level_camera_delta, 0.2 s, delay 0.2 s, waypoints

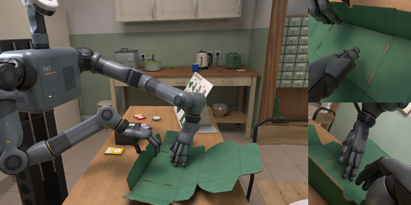R -37 452 785, 27 96 -3, 96 -27 -11, 44, tips 18 17 123, 26 78 125, 6 78 125, -15 78 121. L 139 489 864, 29 91 28, 63 -40 66, 29, tips 58 -103 74, 33 -143 96, 6 -155 98, -21 -139 103. Base. Camera 522, -1 30 95, 100 3 0

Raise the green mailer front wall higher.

R521502492499500496485t499505500i500500500m500500500r500500500 L503512503507497496486t501501500i500500500m500510511r499494493 B500500501
